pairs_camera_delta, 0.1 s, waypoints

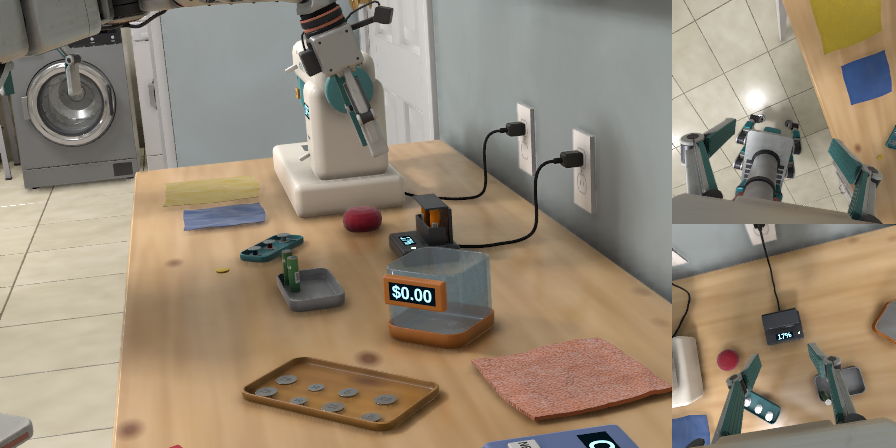R 53 -128 1687, 38 88 29, 15 25 -96, 80. L -527 -230 2000, 8 96 26, 89 5 -46, 144. Camera 511, -8 -96 -26

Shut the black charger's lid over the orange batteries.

done
